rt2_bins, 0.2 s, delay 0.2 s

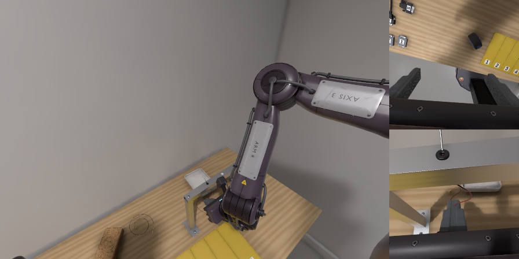R 498 -115 84, 76 -13 -64, -17 -98 0, 0. L 424 321 344, 0 0 -100, 0 -100 0, 110. Base. Camera 245 194 671, 59 -60 -55, -73 -68 -4

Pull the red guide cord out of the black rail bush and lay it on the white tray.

0 128 128 128 128 128 128 255 128 128 128 128 128 128 0 128 128 128
